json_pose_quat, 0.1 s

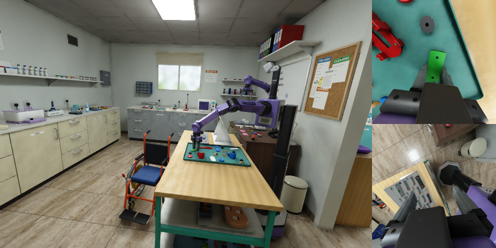R 361 -200 461, 0 0 -100, -94 -35 0, 94. L 474 583 16, 0 0 -100, 99 -14 0, 34. Base. Camera -259 1650 523, 61 -76 -22, -77 -64 5
{"right": {"position": [0.361, -0.200, 0.461], "rotation": [0.001, -0.820, 0.572, 0.000], "gripper": 0.094}, "left": {"position": [0.474, 0.583, 0.016], "rotation": [0.002, 0.755, 0.656, 0.000], "gripper": 0.034}, "base": [0.000, 0.000, 0.000]}

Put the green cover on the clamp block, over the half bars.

{"left": {"gripper": 0.000}}
